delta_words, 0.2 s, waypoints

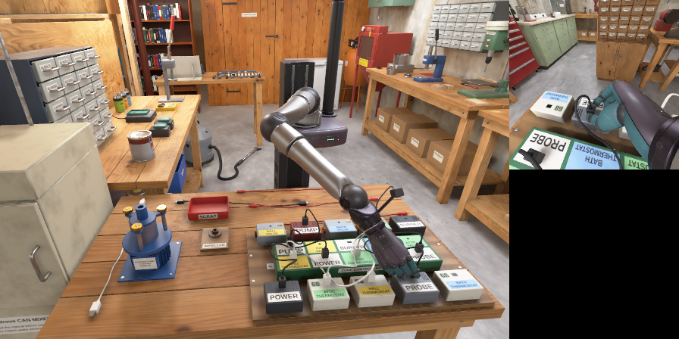R 403 593 577, 61 79 -5, 1 -7 -100, 0, tips 16 36 124, 17 58 125, 7 45 63, -11 43 56, -22 42 51. Base. Camera 670, -1 45 89, 100 1 0

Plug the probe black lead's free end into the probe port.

R left 2 down 11 away 2 tipnear 1 tipleft 1 close 1t502533483i506465480m500500500r500500500l500500500 B500500500
